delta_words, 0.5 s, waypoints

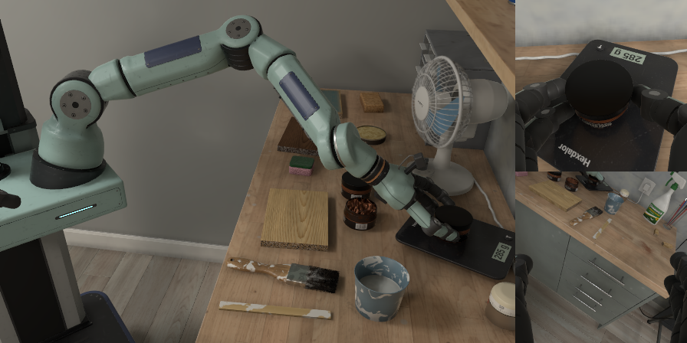R -394 435 588, 88 46 10, 26 -30 -92, 152, tips 0 -92 177, 15 90 178, -15 90 178. L 389 616 820, 82 56 -11, -14 0 -99, 68, tips 0 45 177, 15 -47 178, -15 -43 178. Camera 670, 0 52 86, 100 0 0

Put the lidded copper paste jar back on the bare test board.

R right 0 L right 1 up 27 tipaway 0 close 17t500486496i500515498m500512498
